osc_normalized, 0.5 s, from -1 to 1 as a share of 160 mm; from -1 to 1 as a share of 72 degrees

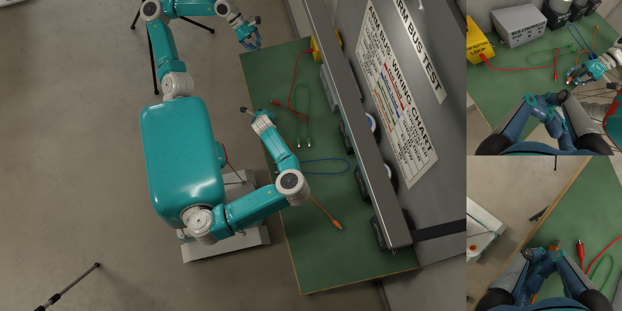R 337 169 12, 5 59 -81, 100 -2 4, 8, tips 0 9 111, -17 0 75, 0 30 125, 12 0 97. L 387 363 186, 43 -60 -68, 2 -74 67, 22, tips 0 -6 112, -17 0 76, 0 -41 123, 12 0 97. Base. Camera 258 -585 1577, -4 37 -93, 97 -21 -12

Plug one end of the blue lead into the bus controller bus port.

[0.001, -0.001, 0.002, 0.000, 0.000, 0.000, 0.76, 0.000, 0.000, 0.000, 0.000, 0.000, 0.000, 0.000, 0.067, 0.000, 0.000, 0.000, 0.000, 0.000, 0.000, 0.000, 0.000, 0.000, 0.000, 0.90, 0.000, 0.000, 0.000, 0.000, 0.000, 0.000, 0.000, 0.000, 0.000, 0.000, 0.000, 0.000, 0.000, 0.000, 0.000]
